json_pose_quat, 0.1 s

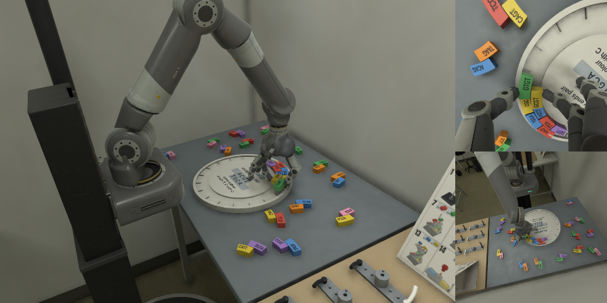R 510 -36 62, -2 2 -100, -52 85 3, 44, tips 0 -35 176, 30 95 176, 0 32 178, -30 95 176. Base. Camera -64 -889 720, 37 80 -47, 88 -46 -9
{"arm": {"position": [0.510, -0.036, 0.062], "rotation": [0.006, 0.272, -0.962, -0.012], "gripper": 0.044, "thumb": [0.000, -0.035, 0.176], "index": [0.030, 0.095, 0.176], "middle": [0.000, 0.032, 0.178], "ring": [-0.030, 0.095, 0.176]}, "base": [0.000, 0.000, 0.000]}

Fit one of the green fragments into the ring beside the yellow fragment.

{"arm": {"position": [0.510, -0.036, 0.050], "gripper": 0.029, "thumb": [0.000, -0.025, 0.174], "index": [0.030, 0.095, 0.175], "middle": [0.000, 0.017, 0.174], "ring": [-0.030, 0.094, 0.176]}}
